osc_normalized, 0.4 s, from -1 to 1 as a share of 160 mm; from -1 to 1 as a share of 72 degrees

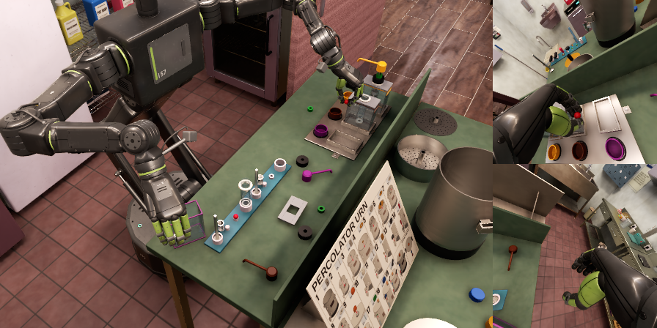R 541 -397 264, 1 0 -100, 93 -37 1, 50, tips 15 14 124, 21 79 125, 4 80 125, -12 80 122, -27 82 109. L 540 357 167, 1 0 -100, -92 -39 -1, 8, tips 15 -35 124, 24 -58 126, 6 -57 125, -10 -42 56, -22 -41 51. Base. Camera 1033 -721 1066, -45 52 -73, 76 65 -1

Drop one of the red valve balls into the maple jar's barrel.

[0.000, 0.003, 0.001, 0.000, 0.000, 0.000, -0.05, 0.000, 0.000, 0.000, 0.000, 0.000, 0.000, 0.000, 0.000, 0.000, 0.000, 0.000, 0.000, 0.000, 0.000, 0.000, 0.092, 0.473, 0.085, 0.000, 0.000, 0.040, 1.00, 0.000, 0.000, 0.000, 0.000, 0.000, 0.000, 0.000, 0.000, 0.000, 0.000, 0.000, 0.000, 0.000, 0.000, 0.000, 0.000, 0.000, 0.000]
